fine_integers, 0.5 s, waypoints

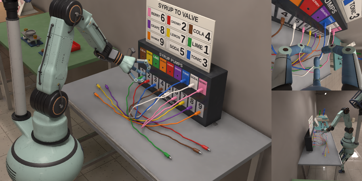R 501 -11 246, 64 -54 -54, -36 -84 41, 30, tips 0 -23 132, 19 11 132, -20 12 133. Base. Camera -477 -1204 1101, 52 68 -52, 79 -61 0
50141,-1078,24550,23489,-2283,10645,3003,0,-2317,13228,1950,1123,13220,-2029,1162,13282,0,0,0

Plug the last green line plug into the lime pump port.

45748,-10985,22280,23611,-5850,8111,3034,0,-2352,13255,1944,1115,13226,-2045,1195,13244,4,-2,-1
